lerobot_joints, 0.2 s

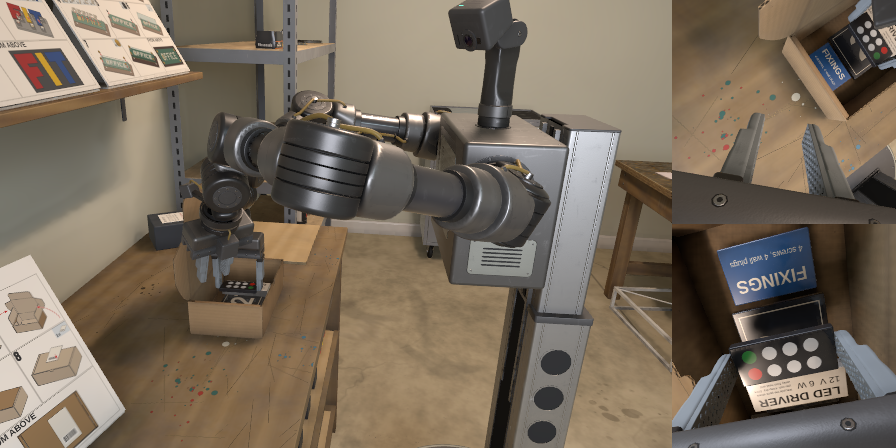R joints 101 -7 -117 68 -68 21 -103, 575 3 887, 0 0 -100, 100 -2 0, 84. L joints 114 43 -107 108 -59 12 -69, 564 219 1020, 24 -35 -91, -75 -66 5, 34. Torso joints 694. Base. Camera 292 1072 1437, 6 -94 -35, -100 -7 3
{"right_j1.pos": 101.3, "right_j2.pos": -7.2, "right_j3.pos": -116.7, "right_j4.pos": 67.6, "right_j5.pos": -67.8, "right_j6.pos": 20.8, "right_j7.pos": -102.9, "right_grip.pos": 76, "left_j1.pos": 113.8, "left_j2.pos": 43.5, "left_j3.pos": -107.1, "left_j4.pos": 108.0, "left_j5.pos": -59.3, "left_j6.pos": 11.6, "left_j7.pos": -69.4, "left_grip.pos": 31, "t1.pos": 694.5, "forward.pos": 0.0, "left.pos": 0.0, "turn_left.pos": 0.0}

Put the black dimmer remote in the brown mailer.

{"right_j1.pos": 99.0, "right_j2.pos": -7.3, "right_j3.pos": -117.6, "right_j4.pos": 67.1, "right_j5.pos": -66.3, "right_j6.pos": 18.9, "right_j7.pos": -102.8, "right_grip.pos": 68, "left_j1.pos": 113.8, "left_j2.pos": 43.6, "left_j3.pos": -107.1, "left_j4.pos": 108.1, "left_j5.pos": -59.3, "left_j6.pos": 11.6, "left_j7.pos": -69.4, "left_grip.pos": 31, "t1.pos": 694.5, "forward.pos": 0.0, "left.pos": 0.0, "turn_left.pos": 0.0}
